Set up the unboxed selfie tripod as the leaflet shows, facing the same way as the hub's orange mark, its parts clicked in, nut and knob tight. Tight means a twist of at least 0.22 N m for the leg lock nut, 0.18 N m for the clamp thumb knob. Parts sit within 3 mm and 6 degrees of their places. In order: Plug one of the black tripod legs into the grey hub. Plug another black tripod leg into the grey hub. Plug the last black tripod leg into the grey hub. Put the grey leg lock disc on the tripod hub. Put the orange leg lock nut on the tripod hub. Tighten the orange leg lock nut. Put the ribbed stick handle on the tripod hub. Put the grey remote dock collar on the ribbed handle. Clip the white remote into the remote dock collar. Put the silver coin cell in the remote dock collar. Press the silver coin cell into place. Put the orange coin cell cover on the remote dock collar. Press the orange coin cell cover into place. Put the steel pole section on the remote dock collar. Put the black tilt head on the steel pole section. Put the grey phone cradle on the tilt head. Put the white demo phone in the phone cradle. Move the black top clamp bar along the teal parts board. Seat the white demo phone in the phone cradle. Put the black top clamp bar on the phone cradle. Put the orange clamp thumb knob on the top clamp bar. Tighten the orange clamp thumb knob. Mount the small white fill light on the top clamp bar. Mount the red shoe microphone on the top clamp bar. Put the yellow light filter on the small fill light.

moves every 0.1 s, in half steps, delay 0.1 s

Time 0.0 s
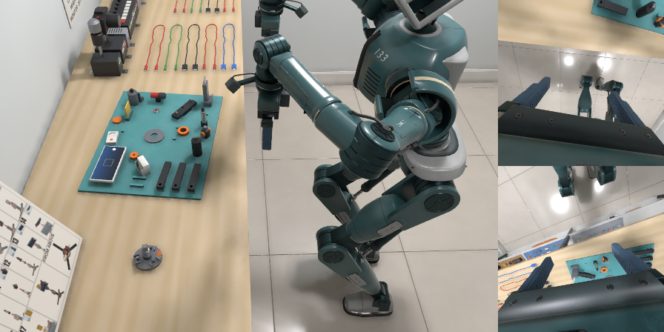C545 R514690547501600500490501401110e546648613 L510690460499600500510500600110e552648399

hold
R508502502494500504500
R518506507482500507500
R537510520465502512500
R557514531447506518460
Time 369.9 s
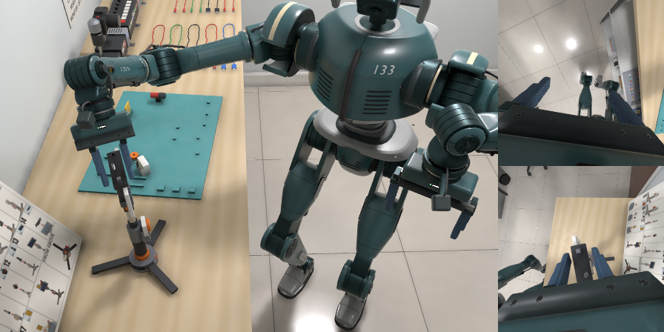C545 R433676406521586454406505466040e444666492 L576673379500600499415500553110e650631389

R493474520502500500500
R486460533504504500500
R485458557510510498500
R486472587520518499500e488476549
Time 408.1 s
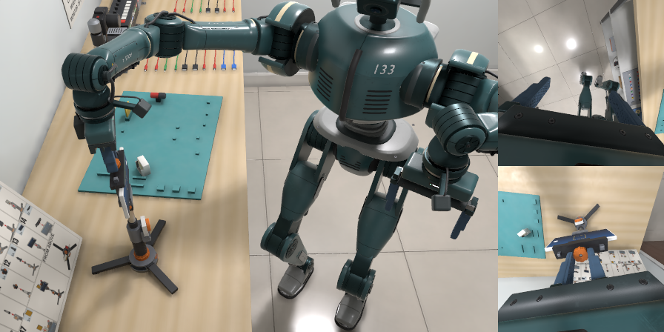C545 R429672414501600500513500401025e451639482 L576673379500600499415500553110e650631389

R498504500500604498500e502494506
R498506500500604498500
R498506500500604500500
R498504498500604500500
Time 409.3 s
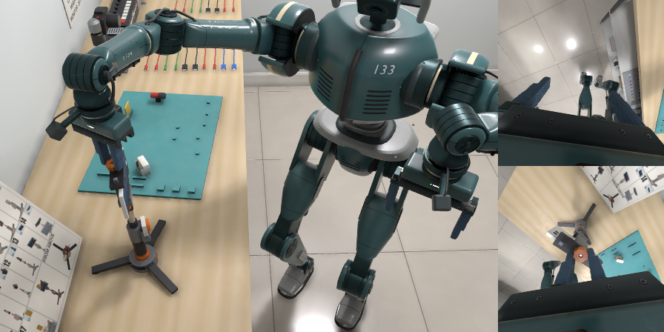C545 R429672414501600499417501556025e451638483 L576673379500600499415500553110e650631389

R498504500502604500500
R498504500502604500500
R498504502502604500500
R498504502502606500500
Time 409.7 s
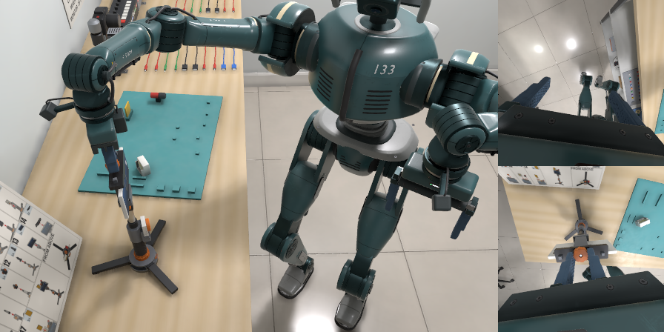C545 R429672414502600499479501598025e451636483 L576673379500600499415500553110e650631389

R498504502502604500500
R498504502502604500500
R498504500502604500500
R498504500502604500500
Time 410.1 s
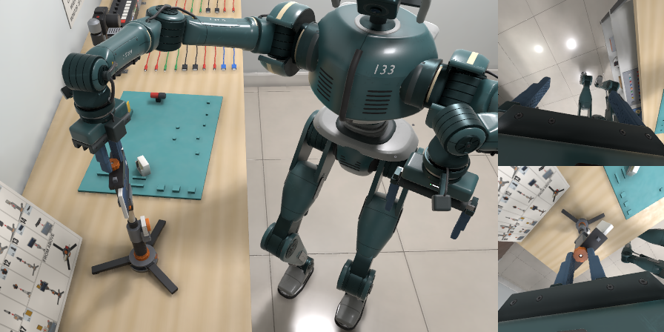C545 R429672414501600499553500585025e451636484 L576673379500600499415500553110e650631389

R498504502502604500500
R498504502500604500500
R498504502500578500500
R498504500500538500500
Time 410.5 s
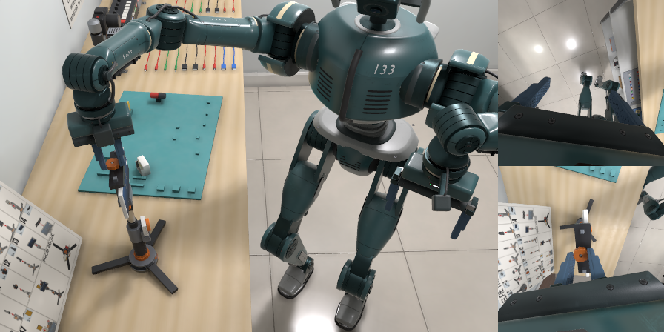C545 R429672414501600499597499526025e451635484 L576673379500600499415500553110e650631389

hold
hold
R498504500502500500510
hold
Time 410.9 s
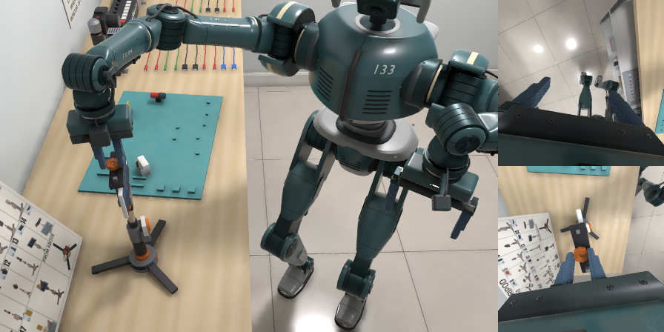C545 R429672414501600499599499517025e451635484 L576673379500600499415500553110e650631389

hold
hold
R502500500498488502500
R500498500498452502500
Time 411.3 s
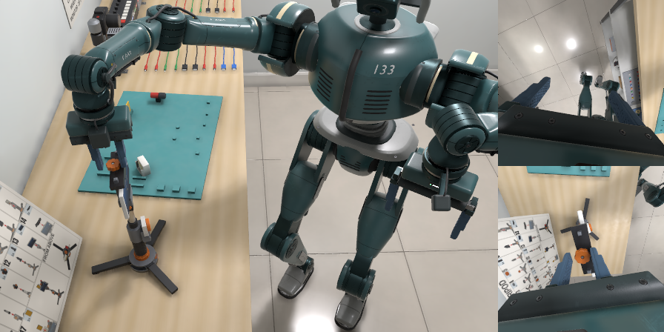C545 R429673414501600500598499518035e451635483 L576673379500600499415500553110e650631389

R500498500500416500500
R500498500502400500500
R500498500500396502500
R500498500500396502500
